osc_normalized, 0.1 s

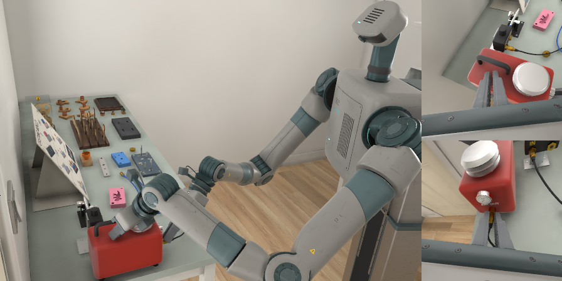R 642 65 56, 55 52 -66, 32 -86 -40, 12. L 783 156 142, 49 -40 -77, -63 -78 0, 6. Base. Camera 628 1070 847, -9 -91 -41, -100 8 6

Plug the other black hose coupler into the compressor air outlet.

[0.009, 0.003, 0.001, 0.000, 0.000, 0.000, 0.99, 0.000, 0.000, 0.000, 0.000, 0.000, 0.000, 0.87, 0.000, 0.000, 0.000]
